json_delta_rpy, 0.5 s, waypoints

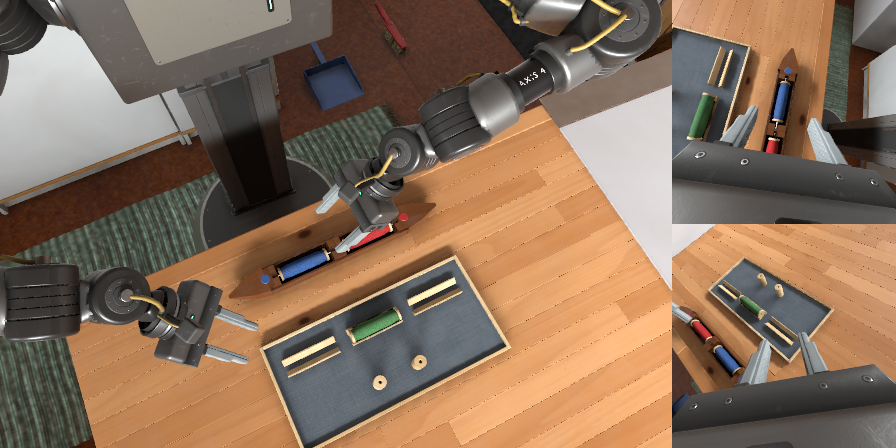R 522 -141 177, 43 56 -71, 80 -60 0, 40. L 392 64 145, 2 -61 -79, -100 -4 0, 70. Base. Camera 685 -61 935, -35 15 -93, 40 92 0

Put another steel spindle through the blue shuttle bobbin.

{"right": {"position": {"x": 0.2, "y": -0.6, "z": -0.2}}, "left": {"position": {"x": -0.4, "y": 9.6, "z": 9.5}, "rotation": {"roll": 0.1, "pitch": 0.2, "yaw": -0.2}}, "base": {"forward": 0.2, "left": 0.0, "turn_left": 0.0}}
